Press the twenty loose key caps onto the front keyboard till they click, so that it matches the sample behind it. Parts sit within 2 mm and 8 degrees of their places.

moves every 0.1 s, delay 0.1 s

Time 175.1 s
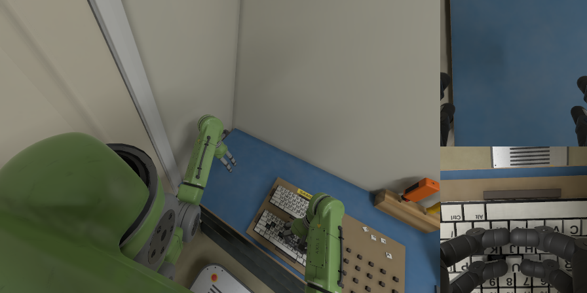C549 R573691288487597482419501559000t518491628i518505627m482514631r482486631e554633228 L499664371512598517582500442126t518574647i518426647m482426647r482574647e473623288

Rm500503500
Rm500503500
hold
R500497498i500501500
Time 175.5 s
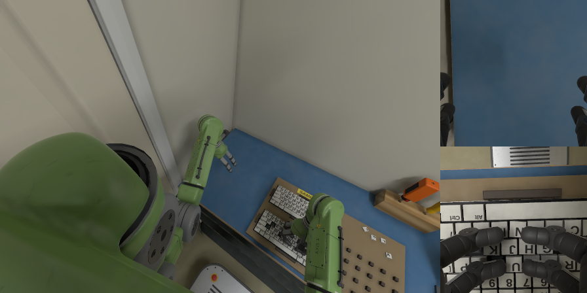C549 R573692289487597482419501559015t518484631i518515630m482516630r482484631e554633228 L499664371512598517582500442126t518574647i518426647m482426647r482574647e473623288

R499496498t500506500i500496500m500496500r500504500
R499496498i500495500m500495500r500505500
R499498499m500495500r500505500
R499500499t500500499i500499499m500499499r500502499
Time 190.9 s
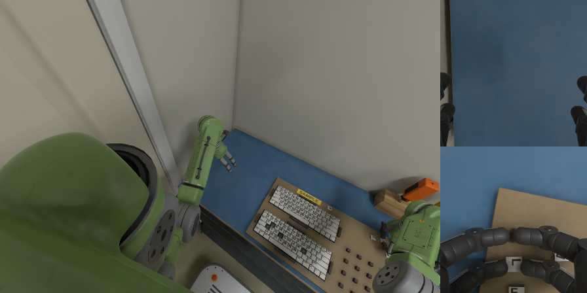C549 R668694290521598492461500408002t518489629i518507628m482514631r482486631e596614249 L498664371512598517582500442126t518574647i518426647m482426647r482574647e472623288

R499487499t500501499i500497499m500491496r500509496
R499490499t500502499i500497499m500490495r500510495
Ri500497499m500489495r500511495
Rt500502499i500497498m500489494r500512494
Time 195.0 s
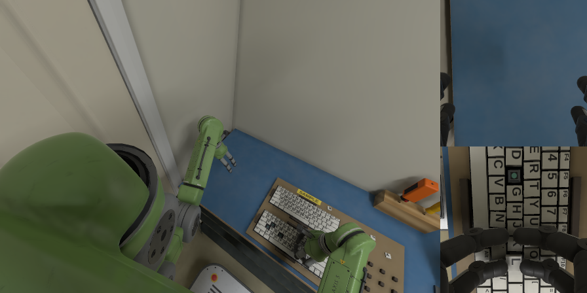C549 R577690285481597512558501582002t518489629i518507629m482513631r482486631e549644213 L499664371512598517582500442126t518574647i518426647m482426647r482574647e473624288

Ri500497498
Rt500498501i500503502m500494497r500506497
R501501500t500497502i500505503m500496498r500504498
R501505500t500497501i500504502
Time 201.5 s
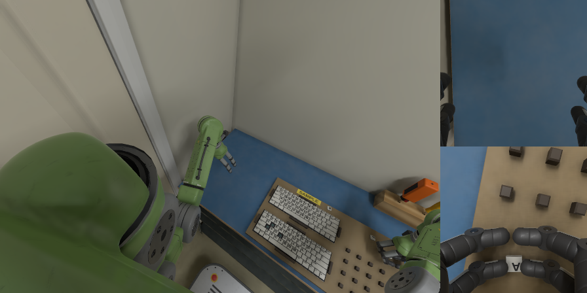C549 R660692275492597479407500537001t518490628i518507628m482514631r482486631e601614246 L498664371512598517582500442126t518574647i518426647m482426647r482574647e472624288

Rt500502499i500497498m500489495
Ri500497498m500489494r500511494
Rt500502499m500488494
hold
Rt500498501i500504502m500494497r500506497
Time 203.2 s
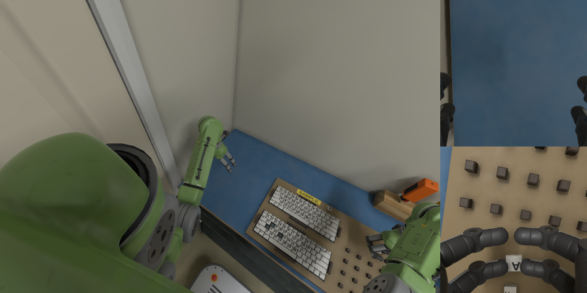C549 R644685278492598480408501540005t518488630i518509629m482514631r482486631e590619243 L498664371512598517582500442126t518574647i518426647m482426647r482574647e472624288

R440495513499504501500m500488493
R442497514500504501500
R442498514500504501500
R441499513499504502500t500498501i500504502m500494497r500506497
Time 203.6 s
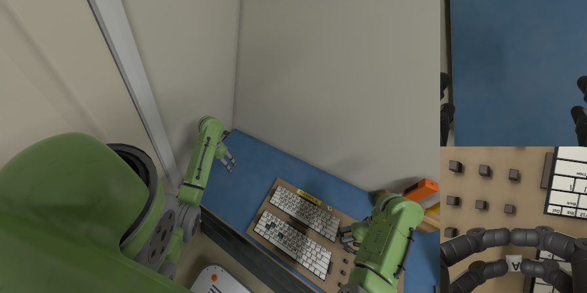C549 R619683284492598480411502545000t518491628i518504627m482514631r482486631e574624239 L498665371512598517582500442126t518574647i518426647m482426647r482574647e472624288

R441499513500504502500t500497502i500506503m500496498r500504498
R442500513500504501500
R441501513500504501500t500500499i500499500m500492496r500508496
R441502513500504501500t500504497i500494496m500489493r500511493
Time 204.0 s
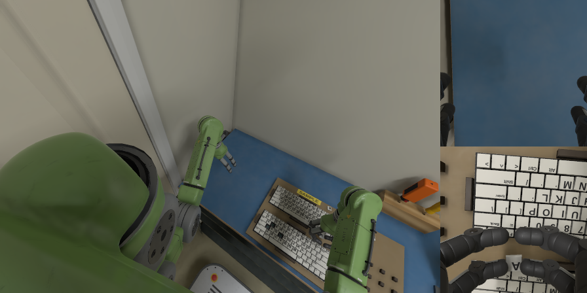C549 R594683290490598480413502550005t518488630i518509629m482514631r482486631e563627236 L498665371512598517582500442126t518574647i518426647m482426647r482574647e473624288

R441503513500504502500i500493496m500488493r500512493
R442504513500504502500i500496497
R442506513500504501500t500501500i500498499
R441508513500504501500t500497502i500504502m500494497r500506497
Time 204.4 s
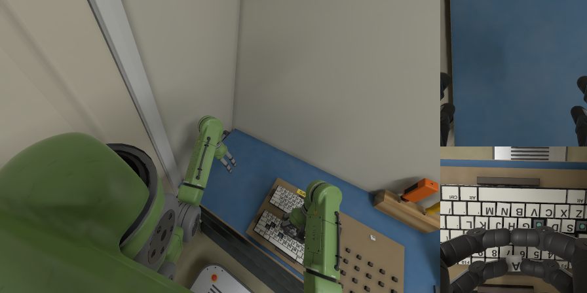C549 R568685296489597481416501555000t518491627i518505626m482514631r482486631e555631234 L499665371512598517582500442126t518574647i518426647m482426647r482574647e473624288

R448510511500504501500t500496502i500505503m500496498r500504498
R461512508501503501500
R477510505t500501500i500499500m500492496r500508496
R491505502t500504498i500494497m500489494r500511494
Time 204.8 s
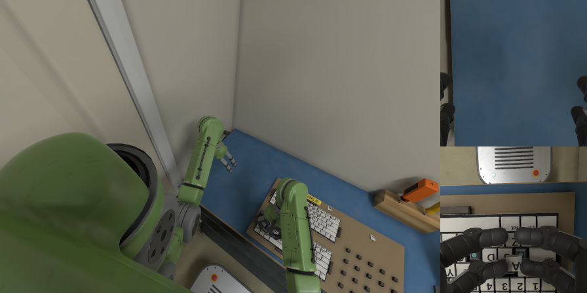C549 R549689300488597481419502558005t518488629i518509629m482514631r482486631e551635235 L499665371512598517582500442126t518574647i518426647m482426647r482574647e473624288

Ri500494496m500488493
R500499499i500496497
hold
Rt500498501i500504502m500494497r500506497
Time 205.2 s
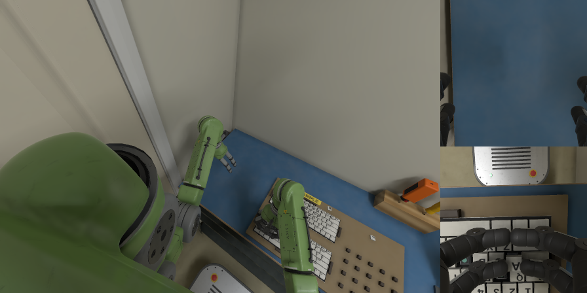C549 R548690301487597481419501559000t518491628i518505626m482514631r482486631e550636236 L499665371512598517582500442126t518574647i518426647m482426647r482574647e473624288

Rt500496502i500505503m500496498r500504498
R501500499t500497502
Rt500501500i500499500m500492496r500508496
Rt500504498i500494497m500489494r500511494
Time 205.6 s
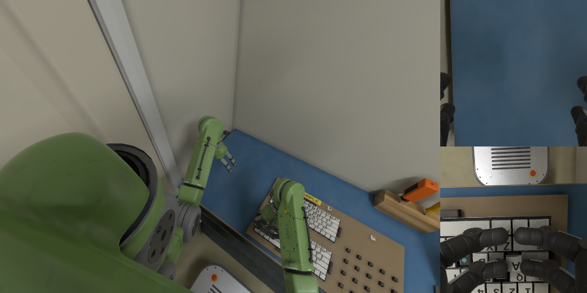C549 R548690301487597482419501559005t518488629i518509629m482514631r482486631e550637236 L499665371512598517582500442126t518574647i518426647m482426647r482574647e473624288

Ri500494496m500488493
hold
hold
R501503499t500498501i500504502m500494497r500506497
R501505499t500496502i500506503m500496498r500504498
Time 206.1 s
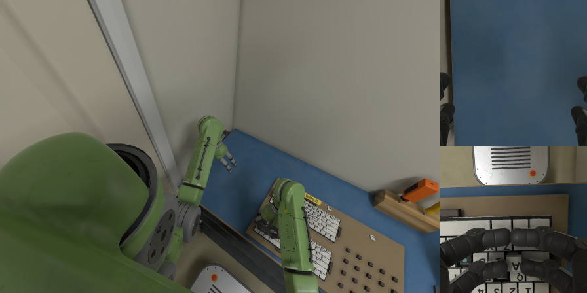C549 R548690301487597482419500559000t518491628i518504626m482514631r482486631e550637236 L499665371512598517582500442126t518574647i518426647m482426647r482574647e473624288

R501505498t500496502i500507503m500498498r500502498
R500503499t500495502i500507503m500501499r500499499
R500502499t500496502i500507502m500503500r500497500
Rt500497501m500503500r500497500
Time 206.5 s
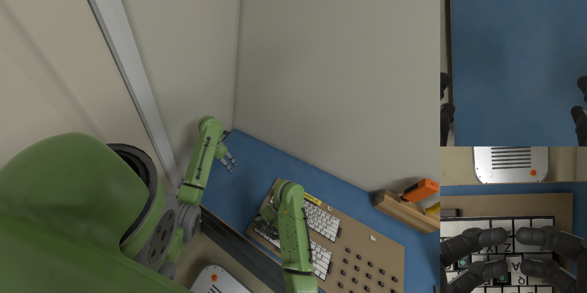C549 R548692301487597482419500559008t518487630i518511629m482514631r482486630e550637236 L499665371512598517582500442126t518574647i518426647m482426647r482574647e473624288

hold
R500499498
R500497498
R500496499t500504500i500497500m500497500r500503500
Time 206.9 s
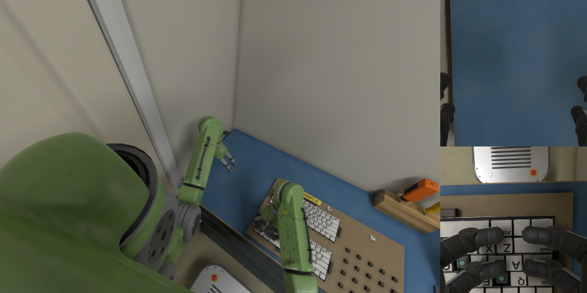C549 R548693301487597482419501559016t518484631i518516631m482516630r482483631e550637236 L499665371512598517582500442126t518574647i518426647m482426647r482574647e473624288

R499496498t500506500i500495500m500495500r500505500
R498497497i500495500
R499500497t500501500i500498500m500498500r500502500
R500502498t500501498i500497498m500497498r500503498
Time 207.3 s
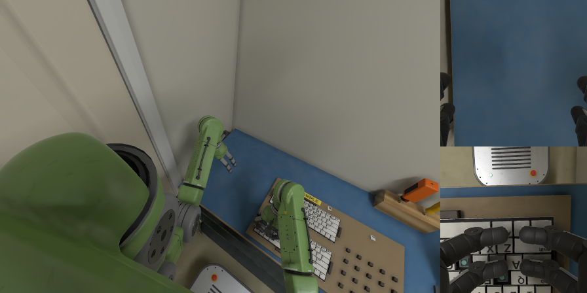C549 R548691300487597482419501559009t518488631i518513631m482513631r482486631e550637235 L499665371512598517582500442126t518574647i518426647m482426647r482574647e473624288

R500504499t500501500i500498500m500498500r500502500
R500506499t500500499i500497499m500497499r500503499
R500508498t500503498i500494497m500494497r500506497
R500509497t500499500i500499500m500500501r500500501
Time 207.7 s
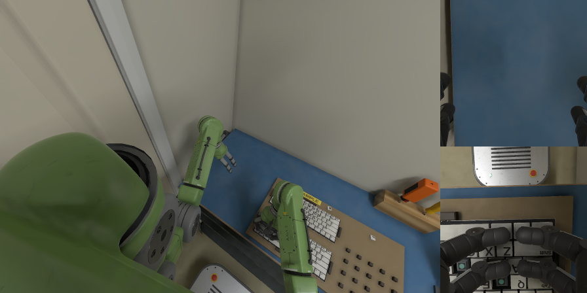C549 R548693300487598482419500558004t518490630i518510630m482510629r482489629e550638235 L499665371512598517582500442126t518574647i518426647m482426647r482574647e473624288

R500508497t500502500i500497499m500497500r500503500
Rt500504498i500495497m500495499r500505499
Rt500500501i500503502m500503504r500498504
Rm500504505r500497505
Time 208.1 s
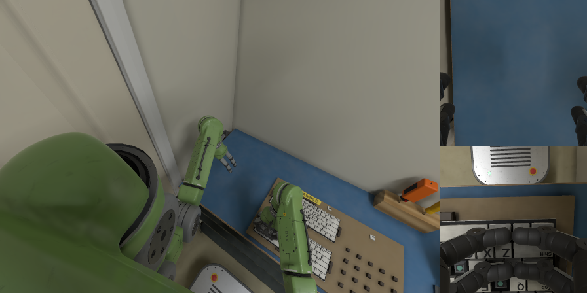C549 R548694301488598483419500559000t518492629i518506628m482507627r482492627e550638235 L499665371512598517582500442126t518574647i518426647m482426647r482574647e473624289

Rm500505506r500496506
Rt500499501i500502501m500506506r500495506
R500505497m500507507r500494507
R500497497m500508507
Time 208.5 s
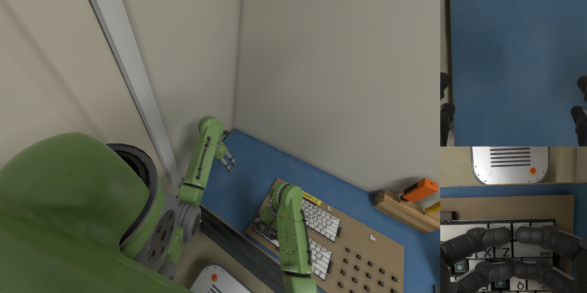C549 R548694301488598483419500559003t518491630i518510631m482506628r482493628e550638235 L499665371512598517582500442126t518574647i518426647m482426647r482574647e473624289

R502488496t500497500i500503500m500511507r500490507
R513484496498495501500t500492500i500508500m500516504r500485504
R526484495499488501500t500492500i500508500m500509499r500491499
R543487493500480500500m500502497r500497497
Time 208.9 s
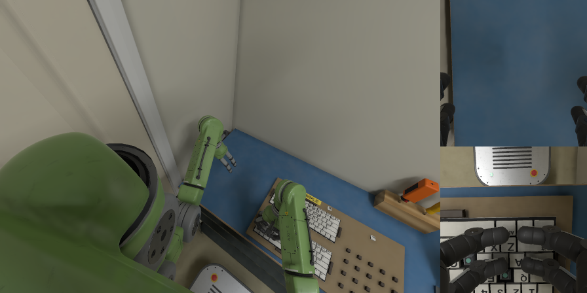C549 R550689300488598481417501556009t518487631i518513631m482517635r482484634e550636235 L499665371512598517582500442126t518574647i518426647m482426647r482574647e473624288

R558489492500474500500m500498497r500501497
R566491492499471499500m500498498r500502498
R567494492499470499500
R566496493500470499500m500499499
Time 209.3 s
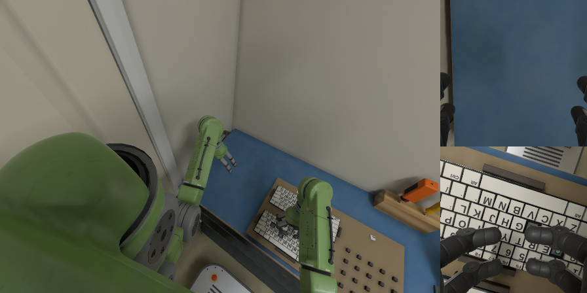C549 R569685298493597479404500529020t518482631i518518631m482520632r482481632e556630237 L499664371512598517582500442126t518574647i518426647m482426647r482574647e473624289

R566496494500470499500
R566497494500470499500e519486508 Le500501500
R566498494501470498500e521488508
R566499495501471498500
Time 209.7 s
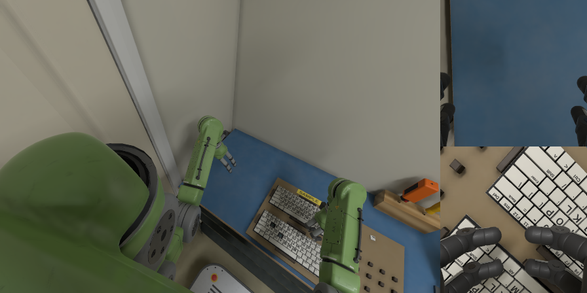C549 R602684295504597477402499479020t518482631i518518631m482519631r482481631e563625240 L498665371512598517582500442126t518574647i518426647m482426647r482574647e472625288

R566501495501470498500
R566502497501470499500
R565503497501470499500
R565505497501470498500
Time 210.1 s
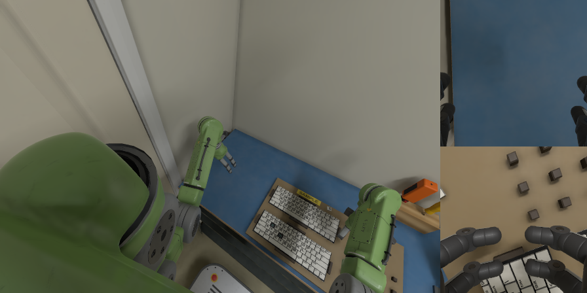C549 R630685293512598482420499440020t518482631i518518631m482519631r482482631e574622244 L498665371512598517582500442126t518574647i518426647m482426647r482574647e472625288

R562507497501472498500
R549509498501477498500
R534510499501484498500
R517507499501492499500
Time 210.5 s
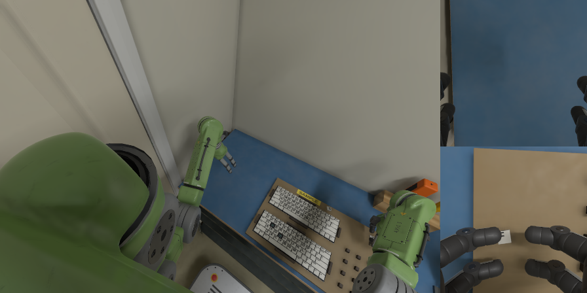C549 R656688292519598488450499413020t518482631i518518631m482519631r482482631e588617248 L498665371512598517582500442126t518574647i518426647m482426647r482574647e472625288

R505501500501497499500
hold
hold
hold
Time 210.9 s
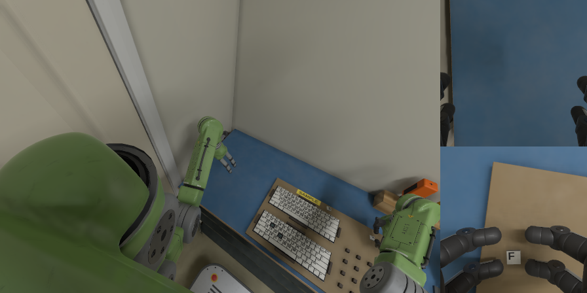C549 R661690292520597490457500410020t518482631i518518631m482519631r482482631e590617248 L498665371512598517582500442126t518574647i518426647m482426647r482574647e472625288

hold
R499500500
hold
hold
hold
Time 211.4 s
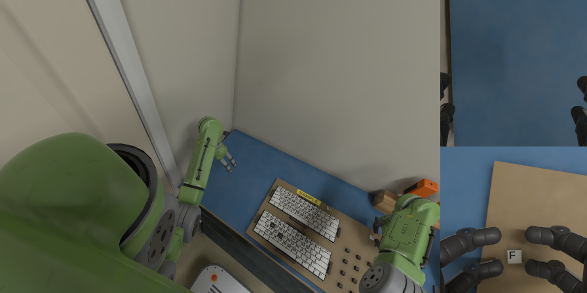C549 R660690293520597490457500410020t518482631i518518631m482519631r482482631e590617248 L498665371512598517582500442126t518574647i518426647m482426647r482574647e472625288

R499505499e500507500 Le501504502
R499510499e501508500
R499511499e501504501
R500506500t500503500i500497500m500497500r500503500
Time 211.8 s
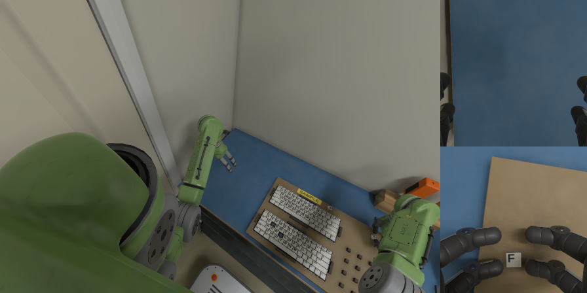C549 R661691293520597490457500410020t518482631i518518631m482519631r482482631e590617248 L498663371512598517582500442126t518574647i518426647m482426647r482574647e472625288

R499504499t500505500i500495500m500495500r500505500
R500501499i500495500m500495500r500505500
Rt500504500i500495500m500495500r500505500
Rt500503500i500495500m500495500r500505500
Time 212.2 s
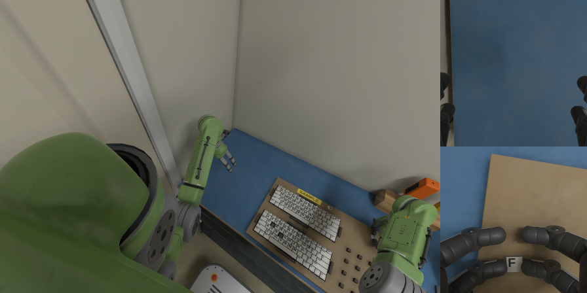C549 R661693293520597490457500410011t518486631i518514631m482514631r482486631e591617249 L498663371512598517582500442126t518574647i518426647m482426647r482574647e472625289

Rt500503500m500500499r500500499
Rt500499500i500499499m500498499r500502499
Rt500500498i500497497m500494496r500506496
Rt500500498i500496497r500507497
R499498499t500502499m500493497
